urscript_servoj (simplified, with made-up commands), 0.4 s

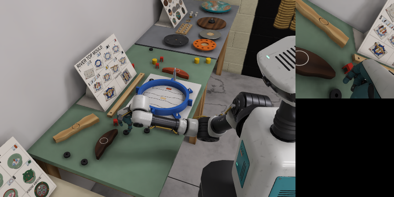R joints 11 33 99 7 -81 45, 474 -471 48, 0 0 -100, 74 -68 -1, 26, tips 15 18 124, 15 76 125, 6 44 75, -10 40 66, -22 39 60. Torso joints 371. Base. Camera 304 477 970, 5 -79 -61, -100 -6 -1
servoj([0.1959, 0.5727, 1.7202, 0.1264, -1.4193, 0.7924])
rq_move(185)
set_thumb([0.015, 0.018, 0.124])
set_index([0.015, 0.076, 0.125])
set_middle([0.006, 0.044, 0.075])
set_ring([-0.010, 0.040, 0.066])
set_little([-0.022, 0.039, 0.060])
set_torso([0.371])
set_base([0.000, 0.000, 0.0000])

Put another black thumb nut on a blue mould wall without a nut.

servoj([0.1826, 0.5678, 1.7021, 0.1204, -1.3898, 0.7950])
set_base([0.000, 0.000, -0.0001])
